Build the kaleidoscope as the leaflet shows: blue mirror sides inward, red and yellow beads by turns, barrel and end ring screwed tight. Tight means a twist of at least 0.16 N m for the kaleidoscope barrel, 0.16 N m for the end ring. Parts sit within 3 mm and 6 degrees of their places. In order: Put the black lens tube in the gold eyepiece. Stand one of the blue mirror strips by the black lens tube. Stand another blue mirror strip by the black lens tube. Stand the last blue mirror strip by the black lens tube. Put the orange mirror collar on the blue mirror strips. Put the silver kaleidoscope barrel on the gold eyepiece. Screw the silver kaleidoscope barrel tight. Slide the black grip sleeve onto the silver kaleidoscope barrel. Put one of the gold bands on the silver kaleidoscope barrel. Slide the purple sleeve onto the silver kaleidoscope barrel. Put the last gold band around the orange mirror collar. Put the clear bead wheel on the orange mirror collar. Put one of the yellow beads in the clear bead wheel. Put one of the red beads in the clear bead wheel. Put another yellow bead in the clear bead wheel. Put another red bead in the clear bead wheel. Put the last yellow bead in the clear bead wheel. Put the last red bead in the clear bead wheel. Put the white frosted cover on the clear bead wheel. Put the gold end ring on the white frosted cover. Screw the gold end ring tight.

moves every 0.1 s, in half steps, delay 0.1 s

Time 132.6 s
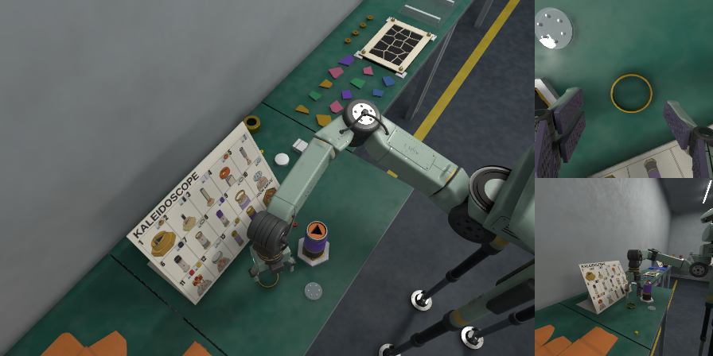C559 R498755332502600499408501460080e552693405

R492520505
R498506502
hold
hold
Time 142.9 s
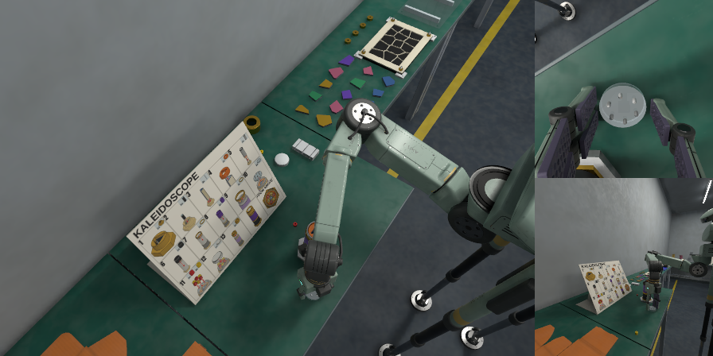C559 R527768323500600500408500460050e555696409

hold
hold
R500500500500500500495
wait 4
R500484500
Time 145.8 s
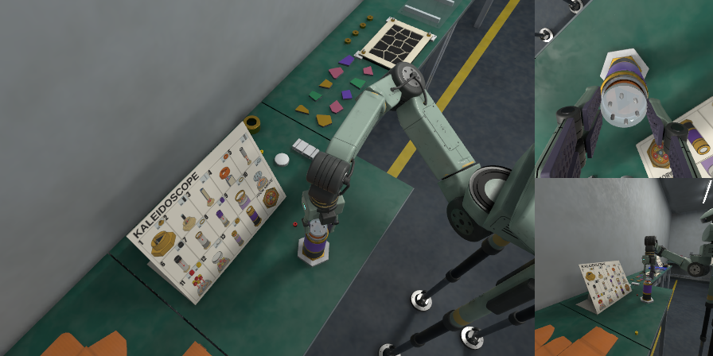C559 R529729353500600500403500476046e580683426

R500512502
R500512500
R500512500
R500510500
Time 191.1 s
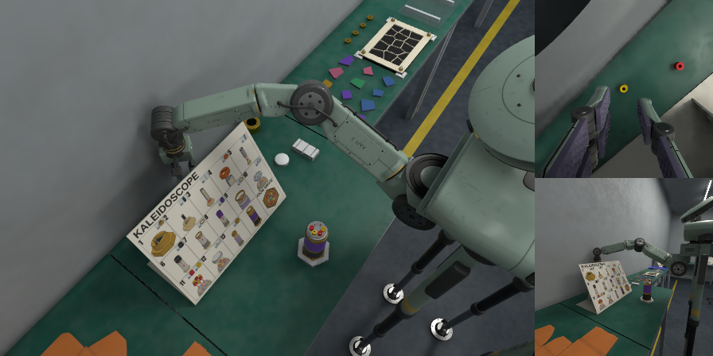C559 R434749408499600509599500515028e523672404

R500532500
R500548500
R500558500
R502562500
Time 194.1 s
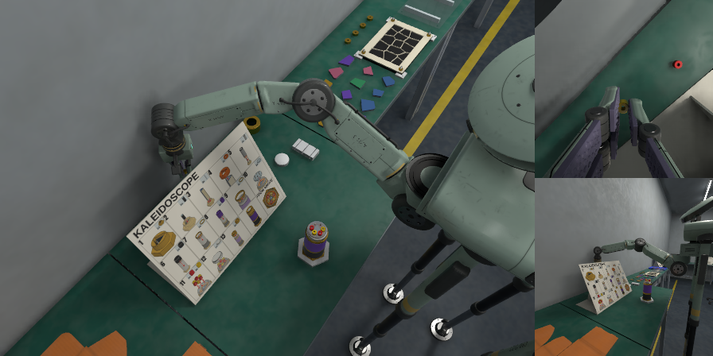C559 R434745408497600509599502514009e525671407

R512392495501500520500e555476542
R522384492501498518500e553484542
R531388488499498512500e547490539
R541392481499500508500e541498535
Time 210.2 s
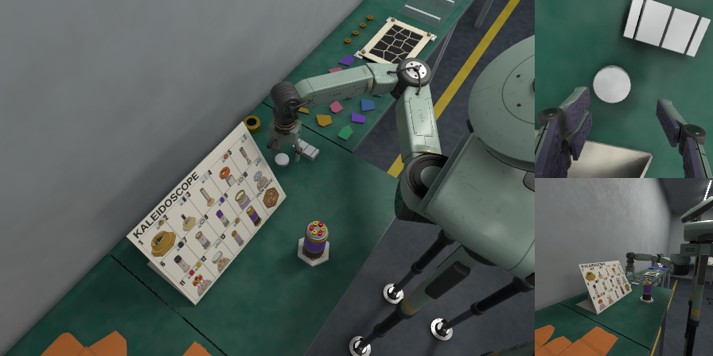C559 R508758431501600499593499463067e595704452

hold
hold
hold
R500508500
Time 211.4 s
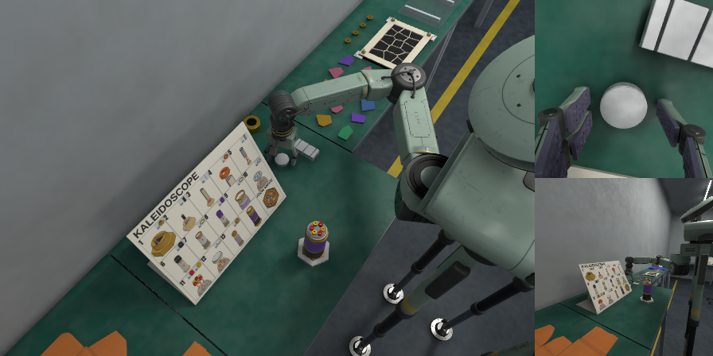C559 R507768432500600500593500463067e595708453

R500498500500500500474
hold
R500500500
hold
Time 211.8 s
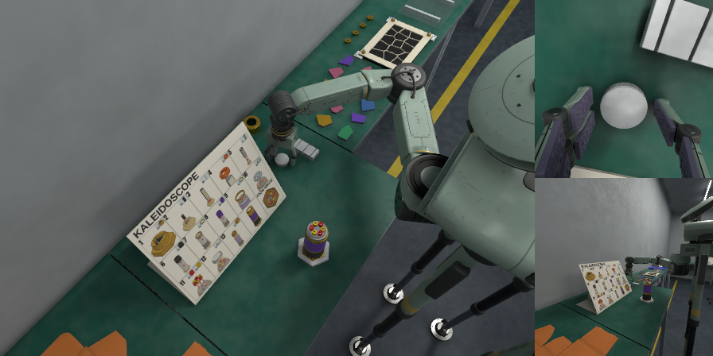C559 R507768432500600500593500463058e595708453

hold
hold
hold
R500500500500500500494
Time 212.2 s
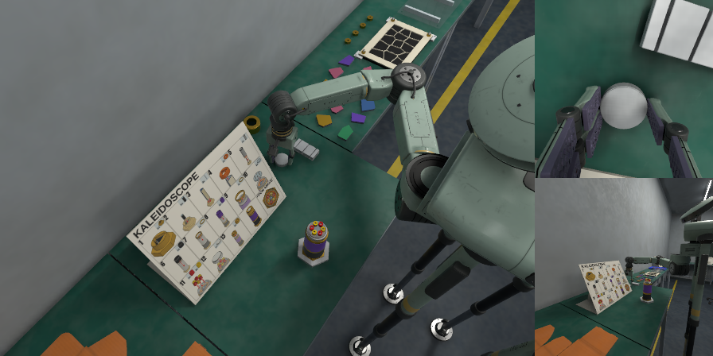C559 R507768432500600500593500463046e595708453

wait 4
R504486498
R510470493
R525450478
R539436457
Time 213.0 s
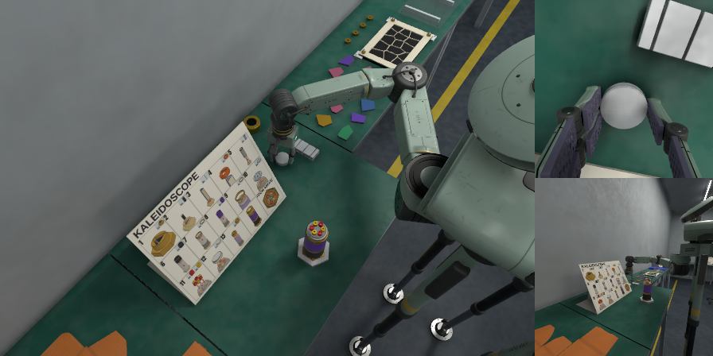C559 R508765431500600500593500463046e596706453

R543426435
R542424417
R538428407
R531432402
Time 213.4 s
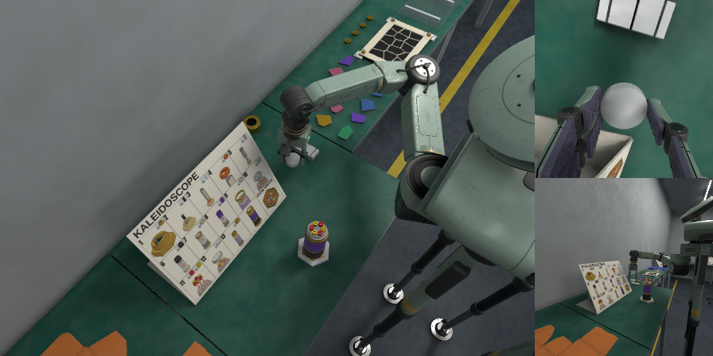C559 R517750419499600501593501463046e601698451

R527436398
R525438394
R520440390
R518442386
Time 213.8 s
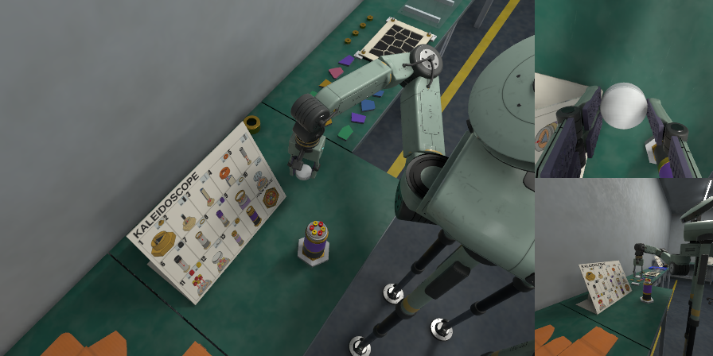C559 R523736398499600501593501463046e597687449

R516450389e432452481
R514452385e412466480
R512460385e392480478
R510468389e382490472
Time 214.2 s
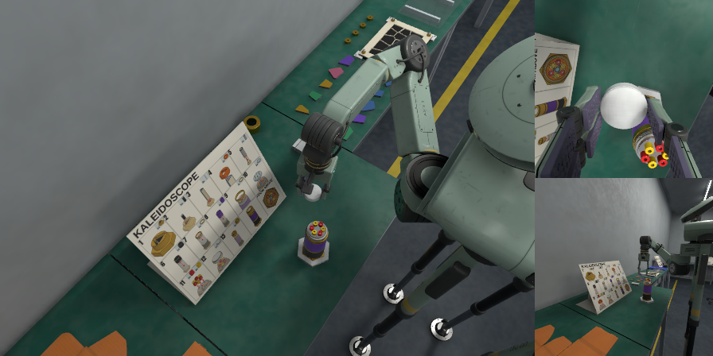C559 R527724374500600501593501463046e582676444

R508486411e398498473
R504504438e428502479
R502520466e451518491
R499528488e462536503
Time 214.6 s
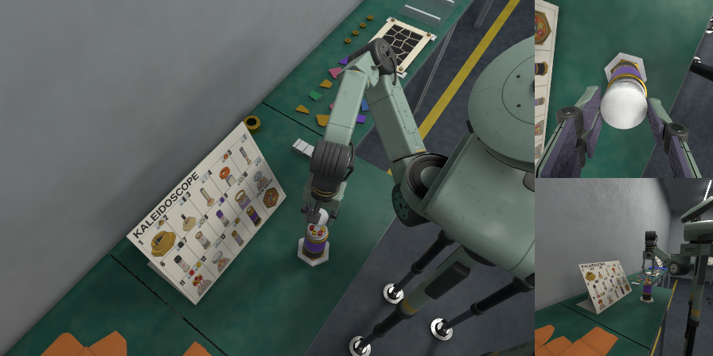C559 R529721355500600501593500463046e561674438

R500520498e476532506
hold
hold
hold
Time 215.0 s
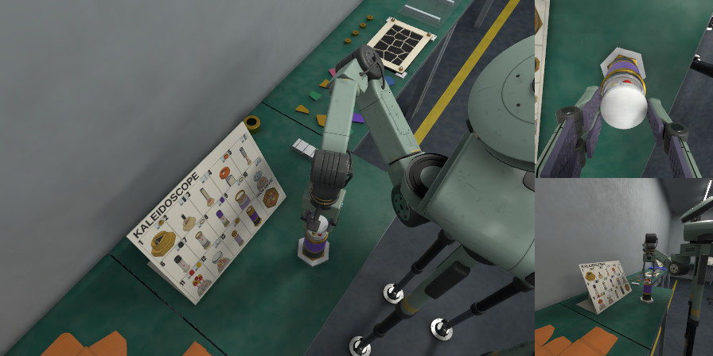C559 R529725353500600500593500463046e556679438

hold
R498504500
R498508498
R500510498
R500510498
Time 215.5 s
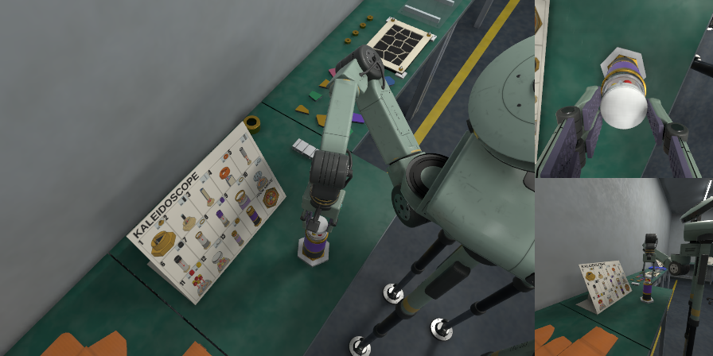C559 R529726353500600500593500463046e556679438

R500510500
R500510500
R500510500
R500510500
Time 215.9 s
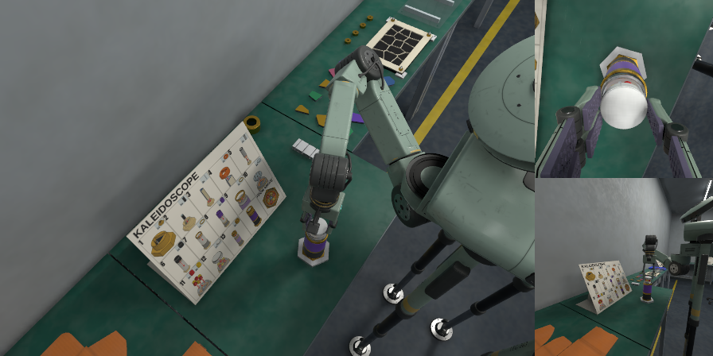C559 R529728353500600500593500463046e556680438

R500510500
R500510500
R500506500
hold
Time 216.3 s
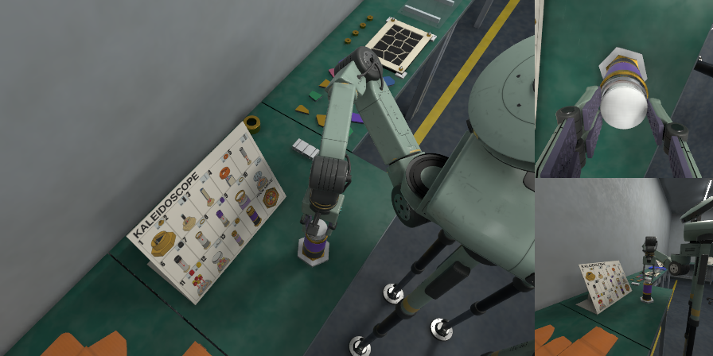C559 R529730353500600500593500463046e556681438

hold
R500500500500500500510
hold
hold
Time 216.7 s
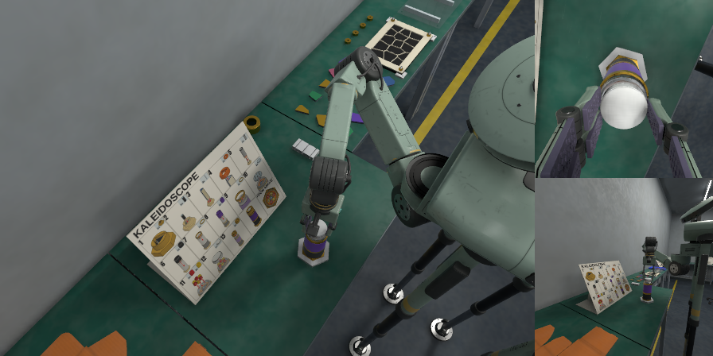C559 R529730353500600500593500463047e556681439

hold
hold
hold
R500486500
R500472502500500500524
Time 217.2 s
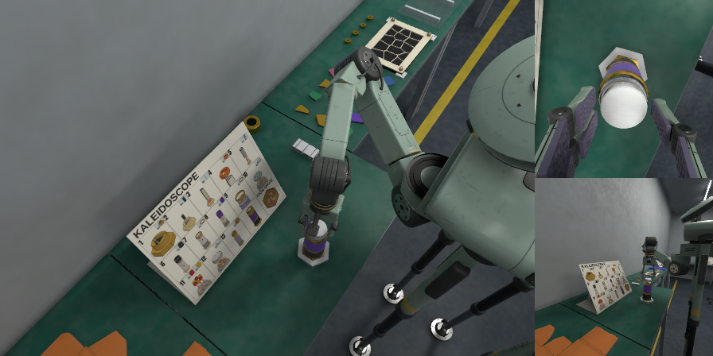C559 R529730353500600500593500463056e556681439

R499466514
R500472534
R497482564
R493494593e581534540
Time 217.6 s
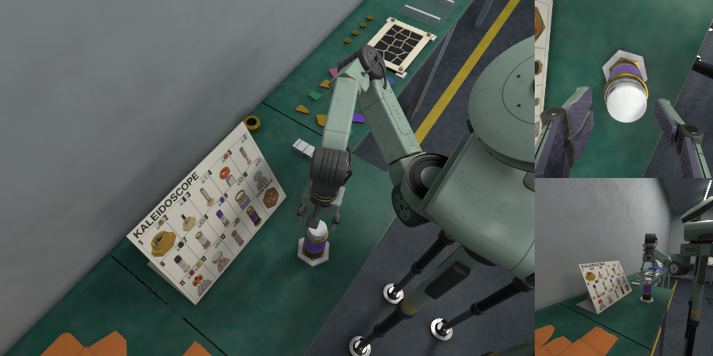C559 R529724356500600500593500463068e559681440

R488506609e611520536
R486512613e614510524
R480518614502498500500e605502513
R476524614502494500500e587504506
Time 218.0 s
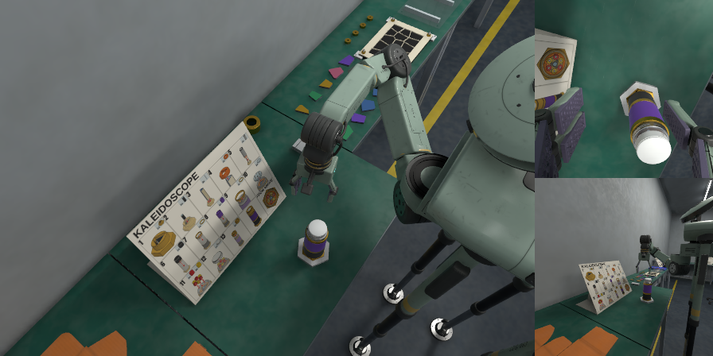C559 R526725378500600499593500463080e579686448

R472526614502484500500e568502501
R468528611504474500500e548510505
R464532611504466500500e532502500
R462534611504462500500e516514503
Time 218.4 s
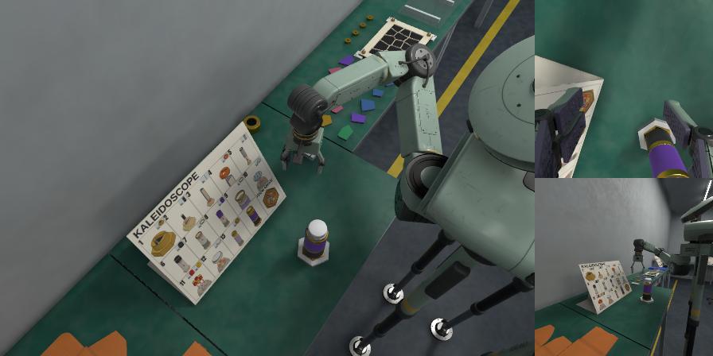C559 R520730401501600500596499473080e594688449

R458534609504458502500e506520506
R453536606504456502500e496508502
R449536604506454502500e484508503
R447536602506452504500
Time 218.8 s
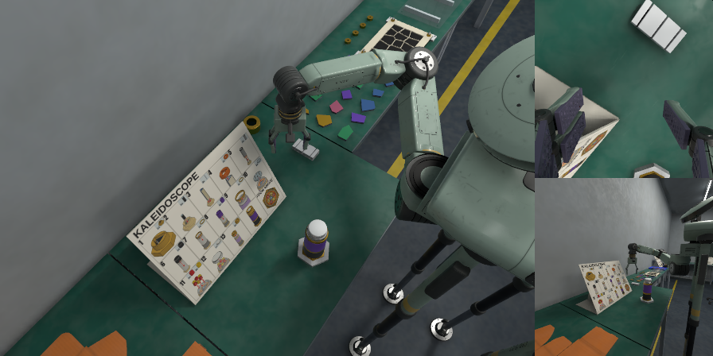C559 R511737424501600501600499503080e596691450

R443538598504452504500
R441540598504454502500
R437540595506458502500
R432540593506460504500
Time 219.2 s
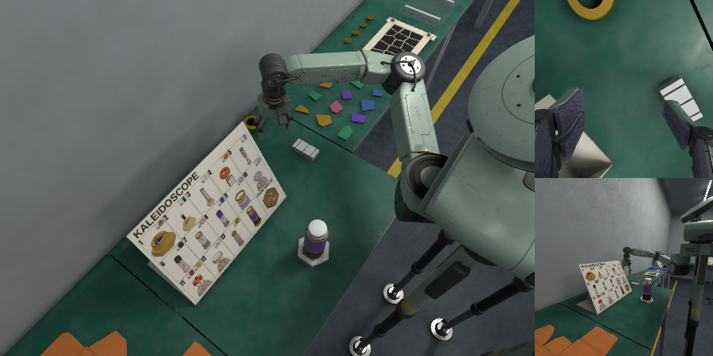C559 R499745445499600502593500536080e589697451

R434536585504466504500
R439534574504472504500
R452526554504482502500
R468516534504490502500
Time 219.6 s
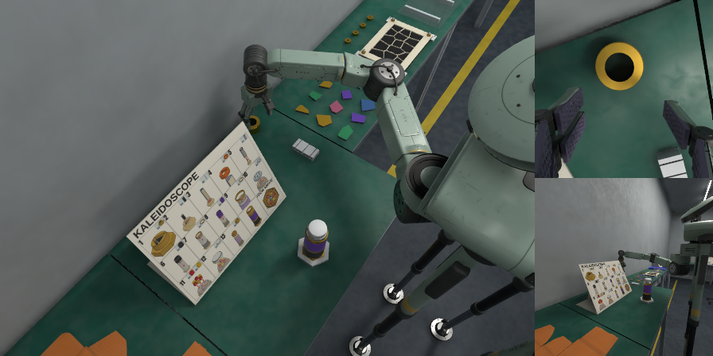C559 R486753463497600503581500558080e577703451

R481508517
R492502505502498502500
hold
hold
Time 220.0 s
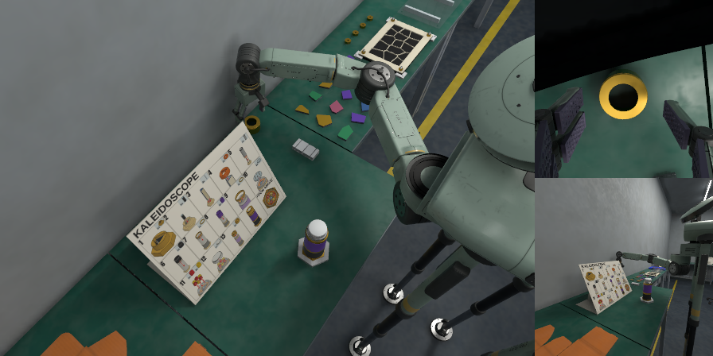C559 R481755468497600504579500562080e572704450

R500510500
R498522498
R498538498
R498546500
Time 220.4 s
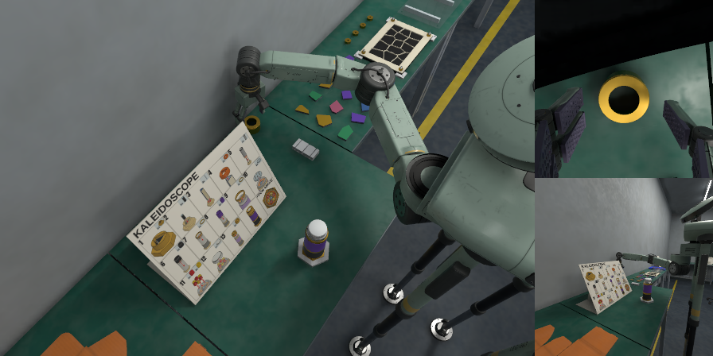C559 R481758468496600505579500562080e572705451

R500542500
R500530500
R500514500
hold
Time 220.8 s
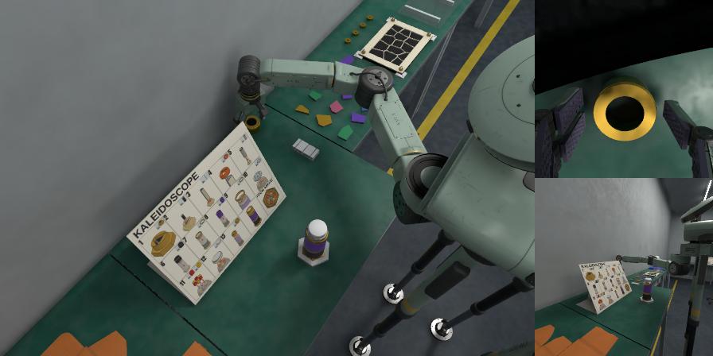C559 R481766468496600505579500562080e573709451

R500500500
R500500500500500500472
hold
hold
hold
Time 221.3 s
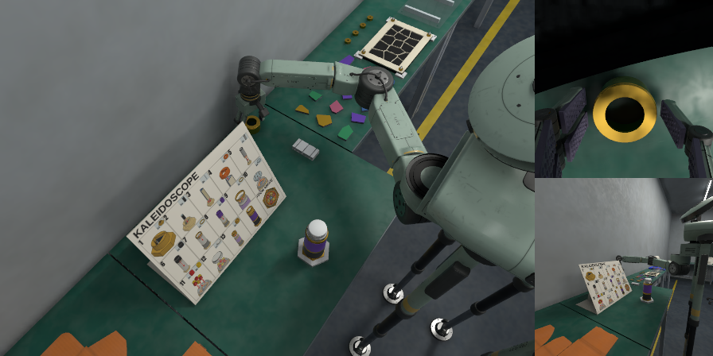C559 R481766468496600505579500562071e573709451

hold
hold
hold
R500502500500500500493
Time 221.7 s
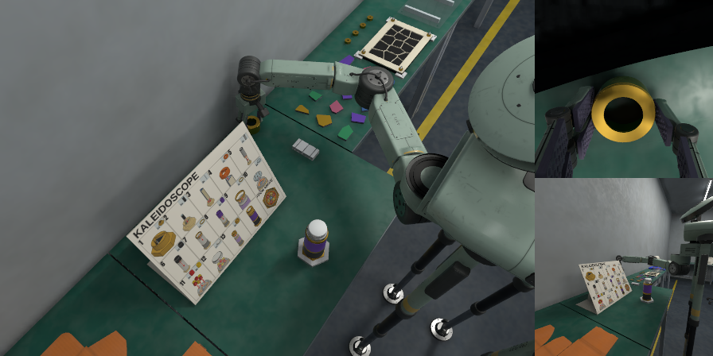C559 R481766468496600505579500562058e573709451

R500502500500500500504
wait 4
R502490496
R507476487
R522460468
R538450447
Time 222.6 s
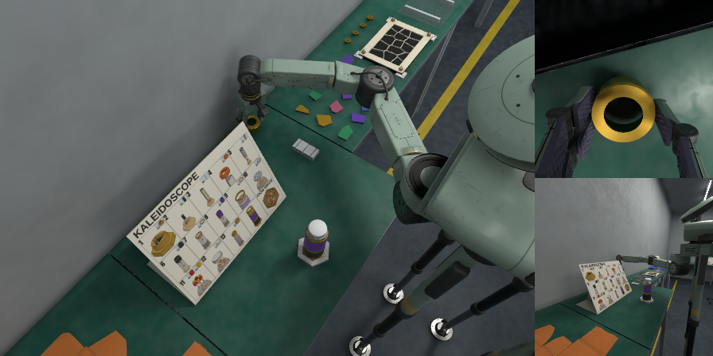C559 R482764467496600505579500562058e573708451

R551442428500496500500
R554440416498488500500
R554442410498474498500
R555444406498462498500
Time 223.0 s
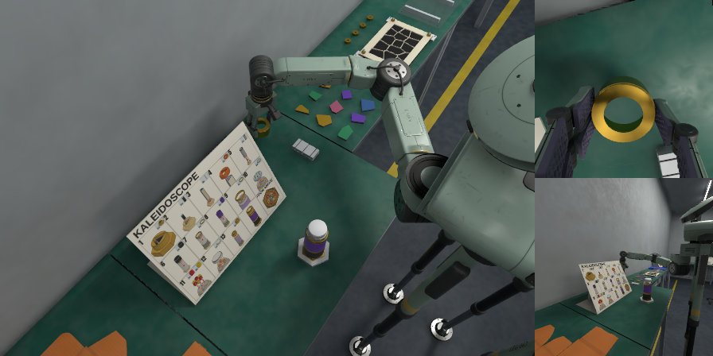C559 R491752453495600505576500565058e584702452

R555446402498450498500
R553448402498444498500
R549452400500438498500
R547452398500432498500e520468493
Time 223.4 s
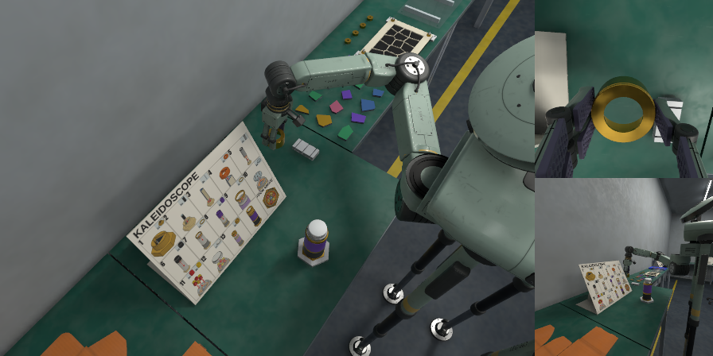C559 R503741432494600504550500586058e593697451

R547454394498428498500e511466491
R545456393498428498500e498480494
R540460391498424498500e478492498
R538462391498424498500
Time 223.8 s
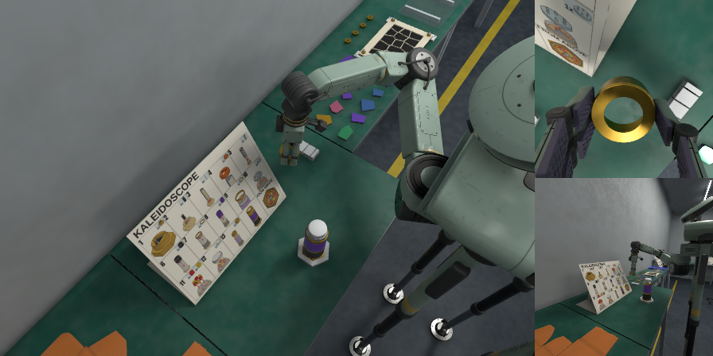C559 R514731410493600501502499600058e596692450

R536464389498428498500
R536466385500428498500
R530470386500434498500
R528472384498436498500
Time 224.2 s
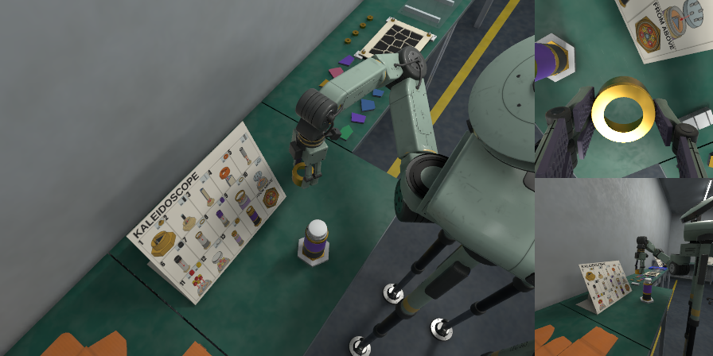C559 R522723387494600498450499587058e586690450

R526476382498442498500e394480475
R520482388498452498500e397474467
R515494405498464498500e415472466
R509504429498476500500e440480472
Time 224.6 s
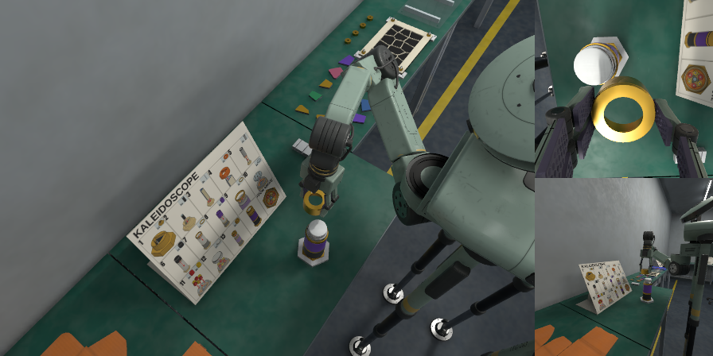C559 R528718363496600496419499559058e566684444

R505516460498486500500e465496484
R501522486e488508499
R500516498e498510504
R500506500e500504502
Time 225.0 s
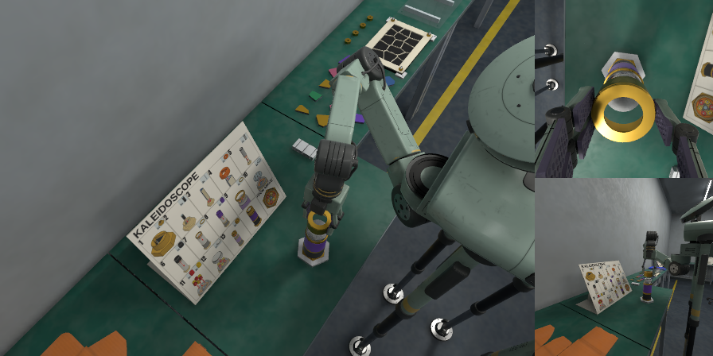C559 R529721353497600495413500550058e557682440

Re502500500
hold
R500500500
R500512500
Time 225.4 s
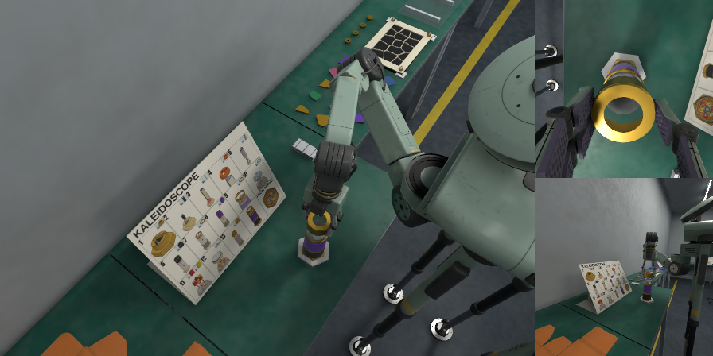C559 R529722353497600495413500550058e558683440

R500524500
R498528500
R498528500
R500518500
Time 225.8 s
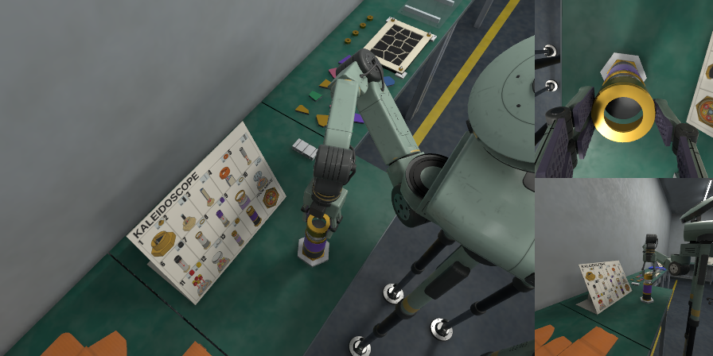C559 R529726354497600495413500550058e557685441

hold
hold
hold
R500502500
R500508500
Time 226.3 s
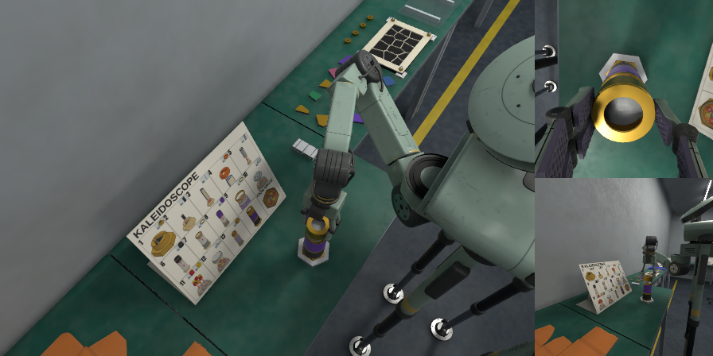C559 R529729354497600495413500550058e557686441

R500510500
R500510500
R500508500502500500500
hold
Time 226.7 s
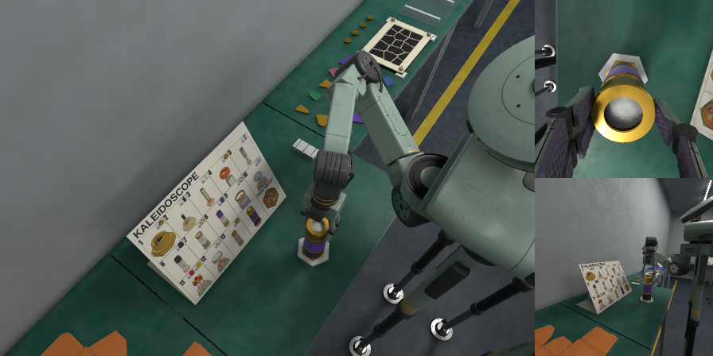C559 R529730354497600495413500550058e557687441

R500500500500500500500
hold
hold
hold
